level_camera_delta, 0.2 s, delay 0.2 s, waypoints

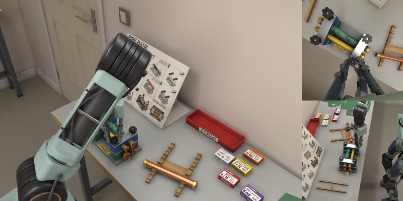R -138 848 831, 0 100 0, 100 0 -3, 29. Base. Camera 974, 0 63 78, 100 0 0

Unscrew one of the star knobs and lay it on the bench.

R500502500500505500510 B500500500
